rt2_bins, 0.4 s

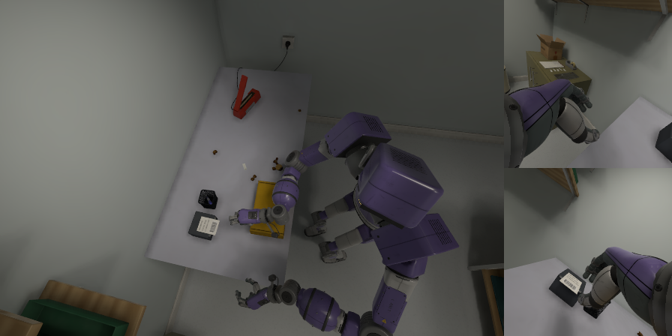R 566 -79 916, 54 -16 -82, 79 -22 57, 32, tips 15 23 124, 24 70 125, 6 71 125, -10 40 66. L 598 189 876, 48 -59 -64, -77 -63 0, 46, tips 15 -16 124, 24 -77 125, 6 -77 125, -10 -40 66. Base. Camera 476 209 1972, -3 -46 -89, -97 22 -8

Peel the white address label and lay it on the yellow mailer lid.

0 128 128 128 128 128 128 169 128 128 128 128 128 128 128 128 128 128 128 128 128 128 128 128 128 128 133 128 128 128 128 128 128 128 128 128 128 128 128 159 116 149
